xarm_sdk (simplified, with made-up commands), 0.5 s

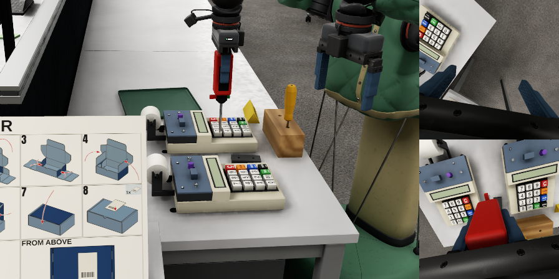R 704 60 261, -1 0 -100, -42 -91 1, 42. L 716 466 353, 0 0 -100, 0 100 0, 110. Base. Camera 1479 1145 711, -51 -74 -43, -84 55 5
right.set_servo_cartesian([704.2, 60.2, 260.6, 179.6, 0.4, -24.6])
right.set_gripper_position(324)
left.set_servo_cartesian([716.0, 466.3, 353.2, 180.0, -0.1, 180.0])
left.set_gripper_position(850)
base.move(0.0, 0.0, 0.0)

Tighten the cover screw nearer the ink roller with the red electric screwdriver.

right.set_servo_cartesian([805.0, 88.8, 246.8, 179.9, 0.0, -24.6])
right.set_gripper_position(245)
left.set_servo_cartesian([716.0, 466.5, 353.1, 180.0, -0.1, 180.0])
